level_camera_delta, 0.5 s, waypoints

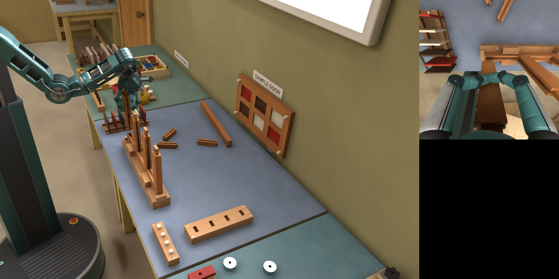R -306 728 1268, -6 99 -8, -4 -8 -100, 12, tips 0 -7 146, 7 4 148, -25 14 153. Base. Camera 939, 2 57 82, 100 -4 0

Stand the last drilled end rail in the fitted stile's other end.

R500508500500500500488t500511492i479487482m536479476 B500500500
